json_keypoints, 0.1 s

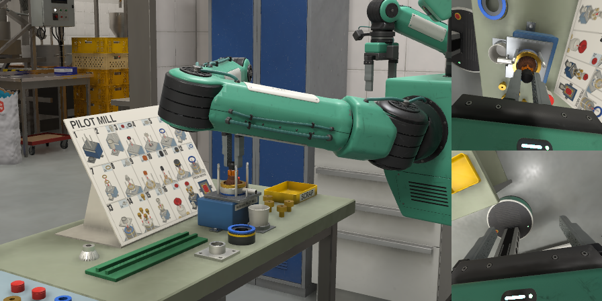R 417 -284 304, 0 0 -100, 0 -100 0, 110. L 480 262 151, 0 -1 -100, 99 13 0, 19. Camera -549 1366 440, 68 -71 -17, -72 -69 0
{"right": {"points": [417.3, -283.9, 424.1, 417.1, -218.9, 304.1, 417.2, -348.9, 304.1]}, "left": {"points": [480.6, 262.5, 270.5, 499.7, 264.3, 150.4, 460.7, 259.2, 150.6]}}

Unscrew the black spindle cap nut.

{"right": {"points": [417.5, -284.0, 423.8, 417.4, -219.0, 303.8, 417.4, -349.0, 303.8]}, "left": {"points": [481.0, 262.1, 269.7, 490.3, 263.6, 149.6, 470.8, 258.9, 149.7]}}
